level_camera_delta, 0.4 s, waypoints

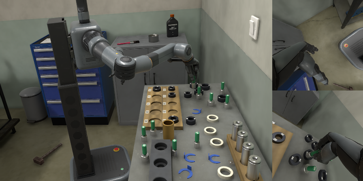R 287 578 1371, 21 97 -8, 45 -2 90, 8, tips 17 33 123, 25 58 124, 6 56 125, -13 42 57. L -217 767 1884, -63 78 -7, -74 -62 -24, 96, tips 17 13 122, 29 -106 123, 6 -107 125, -18 -107 121. Base. Camera 1543, -3 42 91, 100 8 0

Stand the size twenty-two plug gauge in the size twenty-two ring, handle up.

R405497473501481501492t503524490i499488495m500487494r500499500 L500500500500500500500 B500500500
